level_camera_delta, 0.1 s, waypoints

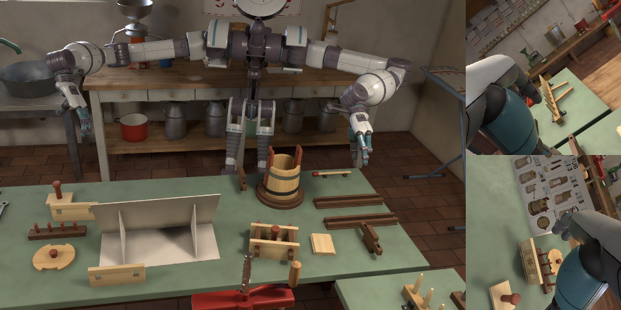R -596 813 1445, -28 94 -18, 75 10 -66, 119, tips 22 -39 134, 30 155 136, 6 155 136. L 510 804 1288, 9 91 -40, -6 41 91, 55, tips 22 -6 153, 21 -109 155, 9 -54 93. Base. Camera 1121, 3 54 84, 100 -5 0

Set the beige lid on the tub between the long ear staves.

R443496500500501501500t500500500m500500500 L500500499500500501499t500500500i500500500m500500500 B500500500
